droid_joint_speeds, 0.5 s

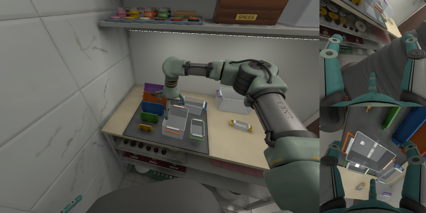R joints 98 26 -101 83 124 -100 111, 582 -150 200, 8 -4 -100, 91 -41 9, 142, tips 0 -82 147, 71 41 147, -71 41 147. L joints -58 26 31 138 -90 67 -118, 182 220 112, 52 -79 -32, -9 -43 90, 142, tips 0 82 147, 71 -41 147, -71 -41 147. Torso joints 455. Base. Camera 107 -12 638, 73 -12 -67, -17 -99 0

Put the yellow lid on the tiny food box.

[0.00, 0.00, 0.00, 0.00, 0.00, 0.00, 0.00, 0.31, 0.000, 0.058, 0.014, -0.046, -0.027, 0.011, 0.046, -0.027, 0.012, 0.00, 0.00, 0.00, 0.00, 0.00, 0.00, 0.00, 0.00, 0.000, 0.000, 0.000, 0.000, 0.000, 0.000, 0.000, 0.000, 0.000, 0.000, 0.000, 0.000, 0.000]
